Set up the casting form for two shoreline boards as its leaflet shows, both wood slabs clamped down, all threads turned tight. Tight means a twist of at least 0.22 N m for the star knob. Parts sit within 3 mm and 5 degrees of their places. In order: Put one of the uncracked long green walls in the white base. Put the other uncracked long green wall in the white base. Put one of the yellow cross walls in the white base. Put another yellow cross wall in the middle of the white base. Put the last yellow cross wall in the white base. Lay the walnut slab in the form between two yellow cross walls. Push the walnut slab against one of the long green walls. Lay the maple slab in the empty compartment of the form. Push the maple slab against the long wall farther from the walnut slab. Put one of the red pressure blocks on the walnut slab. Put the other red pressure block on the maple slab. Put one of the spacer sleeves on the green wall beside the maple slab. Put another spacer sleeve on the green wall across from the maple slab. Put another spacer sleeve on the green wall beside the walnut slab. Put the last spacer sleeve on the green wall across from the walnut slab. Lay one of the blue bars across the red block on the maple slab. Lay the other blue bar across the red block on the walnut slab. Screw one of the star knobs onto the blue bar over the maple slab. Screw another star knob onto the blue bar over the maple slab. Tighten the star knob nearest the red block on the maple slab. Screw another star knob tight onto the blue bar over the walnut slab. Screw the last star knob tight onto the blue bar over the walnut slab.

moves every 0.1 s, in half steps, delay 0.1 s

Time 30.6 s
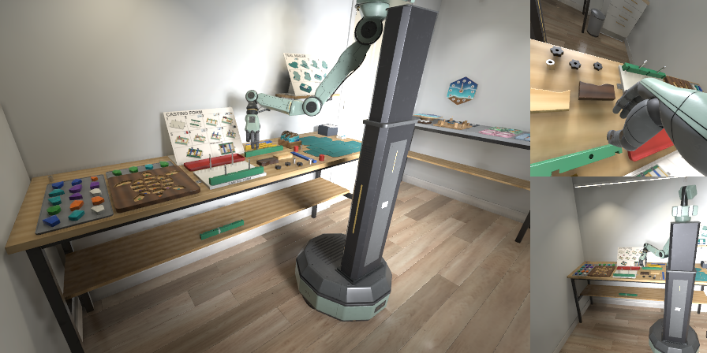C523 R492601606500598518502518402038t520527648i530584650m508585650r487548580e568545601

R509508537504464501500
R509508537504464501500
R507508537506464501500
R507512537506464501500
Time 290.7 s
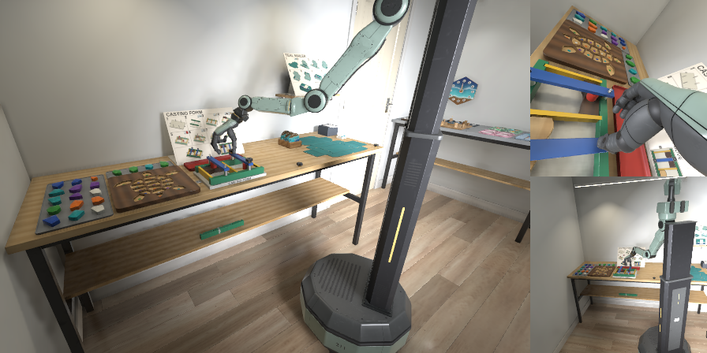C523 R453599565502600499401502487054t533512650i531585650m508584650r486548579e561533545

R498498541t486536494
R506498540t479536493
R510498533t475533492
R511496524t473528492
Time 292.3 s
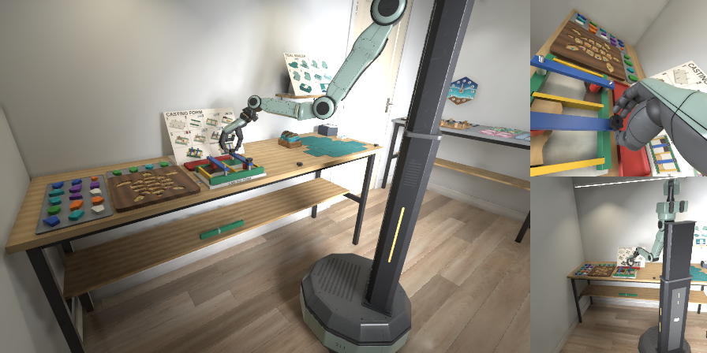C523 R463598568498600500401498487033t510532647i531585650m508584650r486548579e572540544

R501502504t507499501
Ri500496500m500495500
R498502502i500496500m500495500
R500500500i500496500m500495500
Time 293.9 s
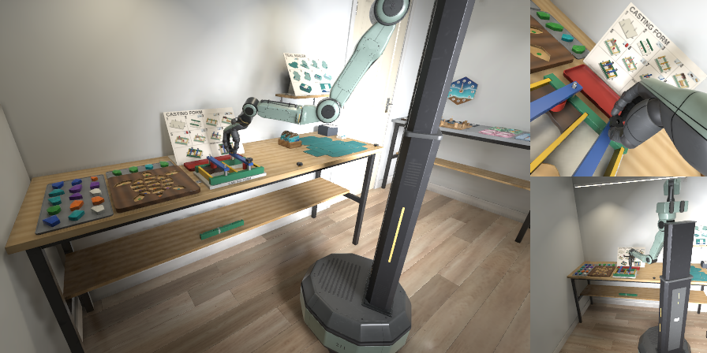C523 R463598569498600502437497578023t519534648i531576650m508577650r486549571e571541533

R500500500500562498500r500501497
R500500500502568498500t502521494i498489497m499487495
R502500500502566500500i498490497r500501498
R502498500500540500500t503524492i498488496m499486494r500502499
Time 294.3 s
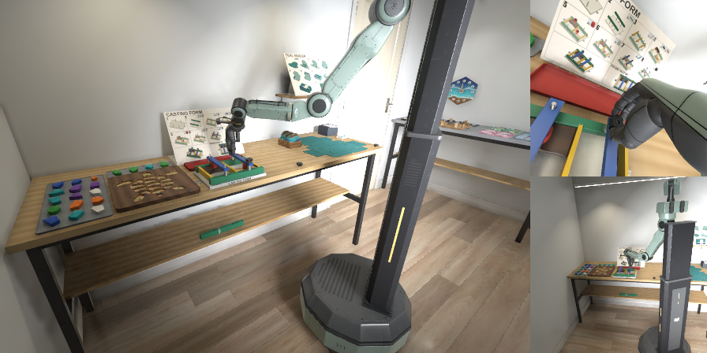C523 R462598569499600503475497597024t518533648i531576650m508577650r486550569e562535531

R504498499500514498500t505528491i498487496m499484493
Rt506531489i498486495m499482492
hold
R504500501498504500500t507531489i497486495
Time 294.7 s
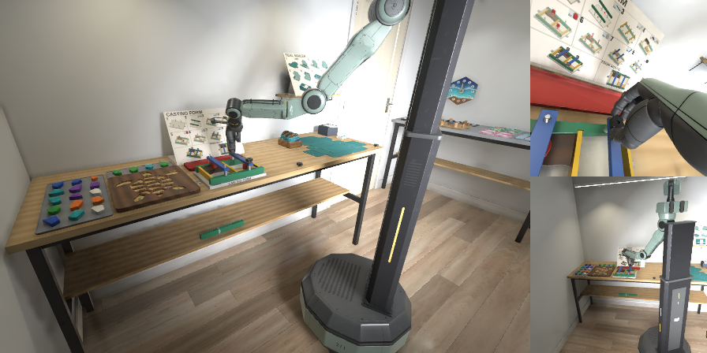C523 R462598569500600503487497599023t517534648i532575650m508577650r486552568e556532530

R502500502498518500500
R502500500500534500500
R502500500500540500500
R502500500498542500500
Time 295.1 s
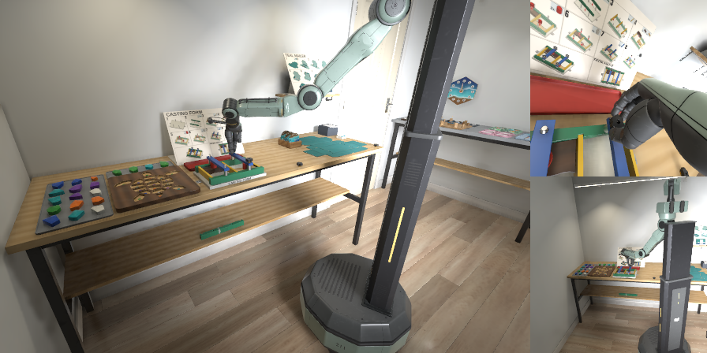C523 R462598569500600503504497600023t517534648i532575649m508578650r486552568e551528530

R504500499498540500500
R504500499500526498500
Rt509530490m499481492
hold
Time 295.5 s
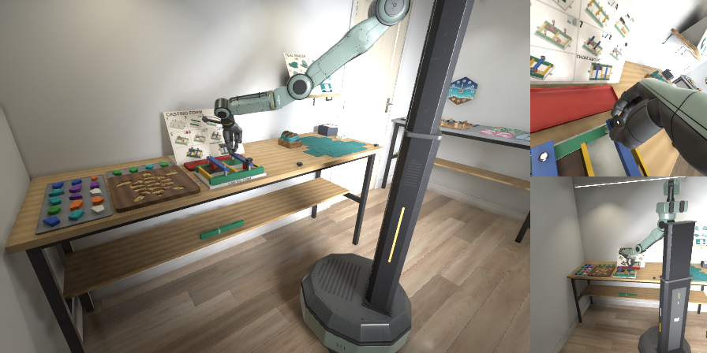C523 R462598569501600503527497596023t517534648i532574649m508578650r486552568e540517530

hold
R506498499t504516496i498493498m500490496
Rt499500500i500499500m501500500
Rt499500500i500501500m500501500
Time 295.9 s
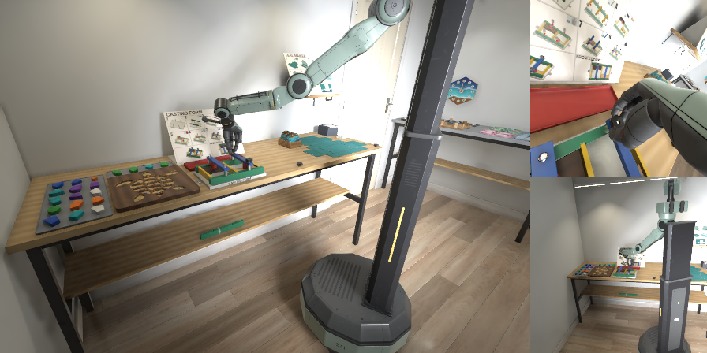C523 R462598569501600503527497596024t518533648i532575650m507578650r486552568e540517530

R504498499t499500500m500501500
Rt499500500m500501500
R500500500498496500500t499500499i499500499m500502500
R500502500498482500500t499496499i499504499m500505500r500500501
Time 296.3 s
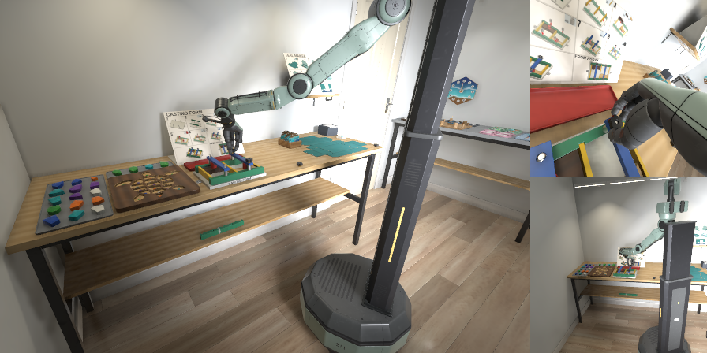C523 R463598569501600502526497597028t518531648i532577650m508579650r486552568e541518530

R500500500500466500500t501492500i499510500m500508500r500498505
R502498500500460502500i499511500r500497508
R502498500500460502500t502497501i499506501r500497508
R502500500500450500500t501501500m500501499r500499506
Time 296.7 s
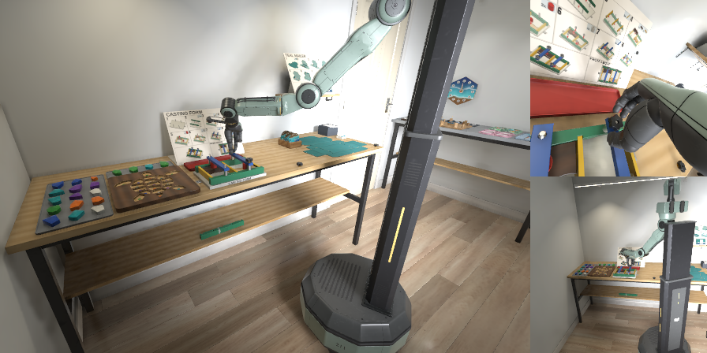C523 R463598569500600502502498600044t518524648i531587649m508587650r486549574e549526530

R500502500500438500500r500499504
R500502500500432502500i500499500
R500500502498432502500
R502500502498436502500r500500501
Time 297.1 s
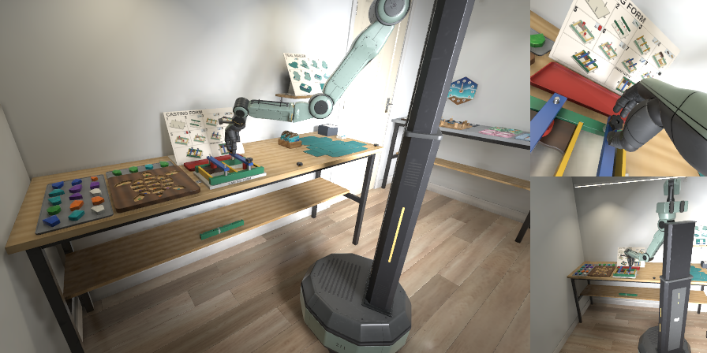C523 R463598569500600502450498587042t519525648i531587650m508587650r487548579e567539532

R500500500500438502500
R500500500500442500500
R500500500498446500500
R500502500498448502500
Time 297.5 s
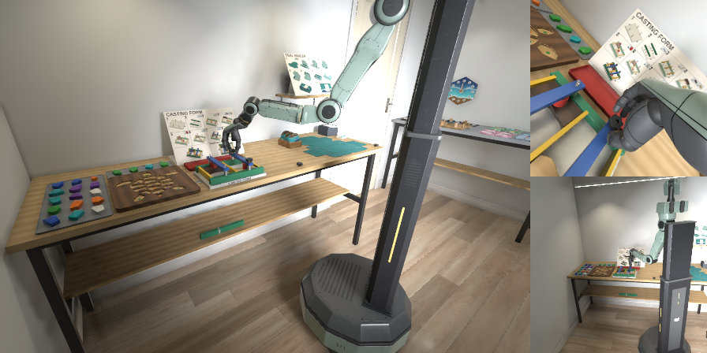C523 R463598569499600502420498560042t519526648i531587650m508587650r486548580e574542534

R500500502498448502500
R500500502498448500500
R498500500500446500500
R498500500500456500500
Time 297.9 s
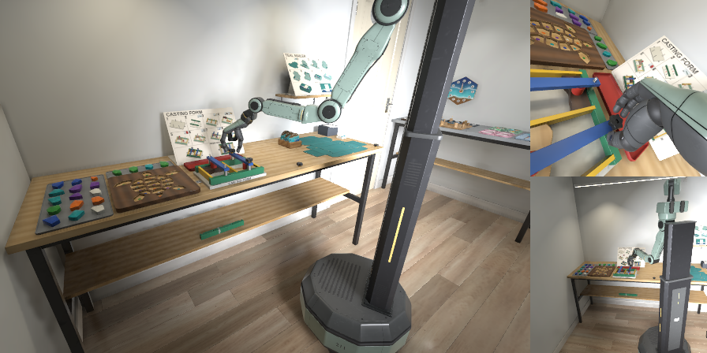C523 R463598569498600501403497523042t519526648i531587650m508587650r486548580e577543538

R500500502498480500500
R500500500
hold
hold
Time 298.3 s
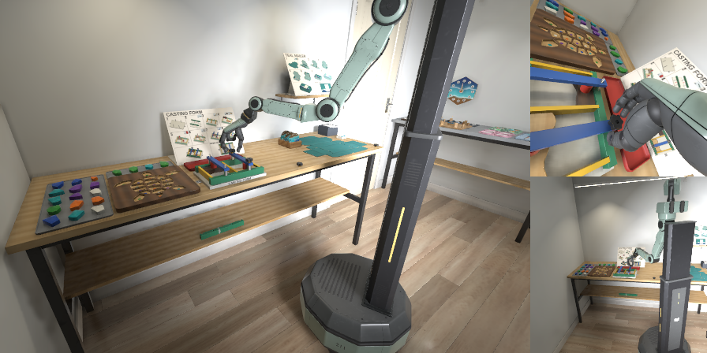C523 R463598569497600500400497509042t519526648i531587650m508587650r486548580e575542540

R500502500t500502500i500497500m500497500
R500504500t500504500i500495500m500496500
Ri500495500m500496500
Rt500503500i500495500m500496500
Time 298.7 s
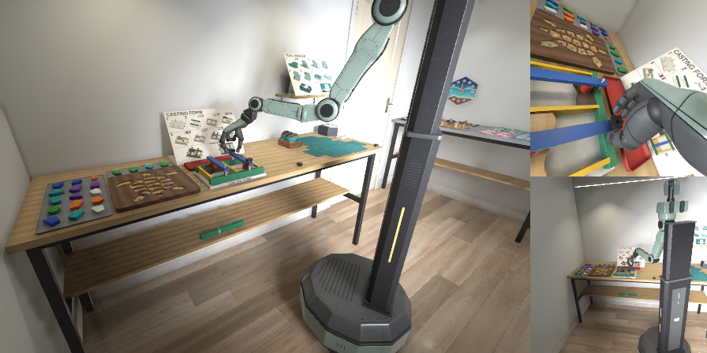C523 R463598569497600500400497509037t519528648i531583650m508584650r486548580e575542540

Rt500503500i500495500m500496500
Rt500503500i500495500m500496500
Rt500503500i500495500m500496500
R500500500500504500500t500504500i500500499m500496500
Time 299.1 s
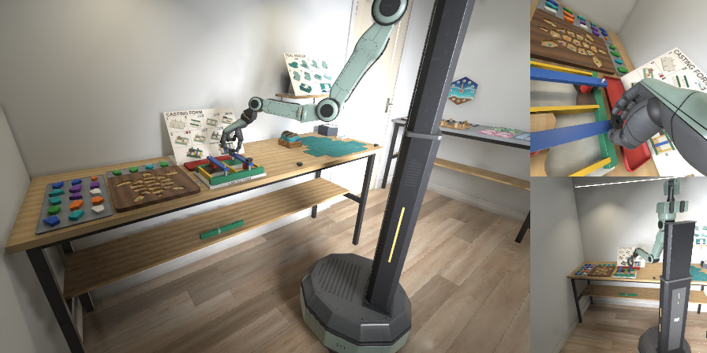C523 R463598569497600500400497509029t519531648i531579650m508580650r486548580e575542540

R502500500500522500500t500499500m500499500
R502500500500542500500t501511497i499493498m500496498r500500499
R500500500500552500500t503523494i498486497m500490496r500500496
R500498500502548500500t504531489i498482495m500485494
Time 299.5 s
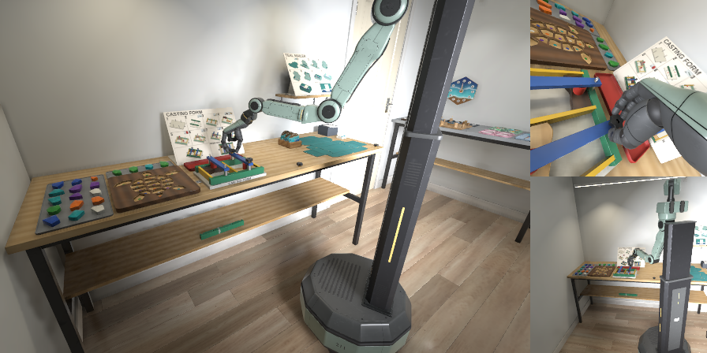C523 R463598569497600500407497536024t518534648i531577650m508578649r486548578e576543537

R500498500502528500500r500500496
Rt507530490i497483495m499485494r500500497
Rm499484494r500500497
Rr500501497
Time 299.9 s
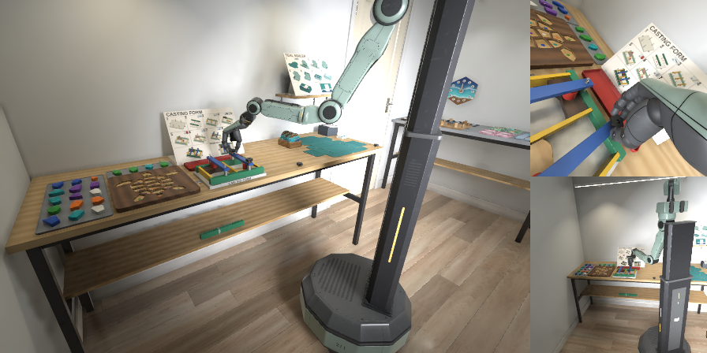C523 R463598568498600501412497547023t516535648i532575650m508577649r487548574e576543536

R500500502500506500500t509530489r500501497
R500500502500526500500
R500500502500546498500t510531489r500501497
R500500502500554498500
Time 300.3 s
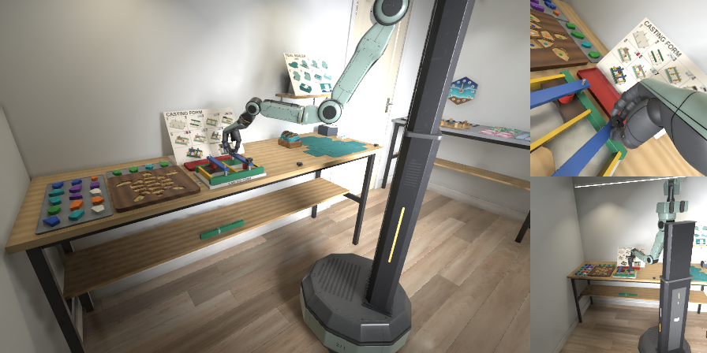C523 R463598568498600501422498562022t514535648i532575650m509578650r486549570e574542534

R502500502502548500500
R502500502502526500500t513531489m498484493r500501498
hold
Rt516531489r500502499
